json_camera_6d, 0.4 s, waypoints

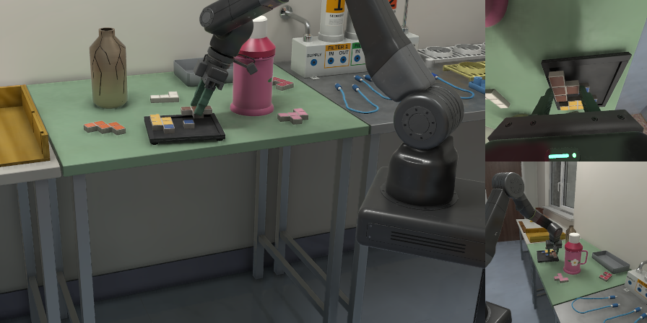R -114 -140 1881, -42 86 29, 20 40 -89, 51. Base. Camera 680, 2 -92 -40
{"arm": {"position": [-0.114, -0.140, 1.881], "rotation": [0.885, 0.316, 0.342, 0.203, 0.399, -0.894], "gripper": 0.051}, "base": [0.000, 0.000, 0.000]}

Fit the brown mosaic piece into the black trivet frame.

{"arm": {"position": [-0.114, -0.134, 1.884], "rotation": [0.881, 0.324, 0.344, 0.203, 0.397, -0.895], "gripper": 0.038}, "base": [0.000, 0.000, 0.000]}
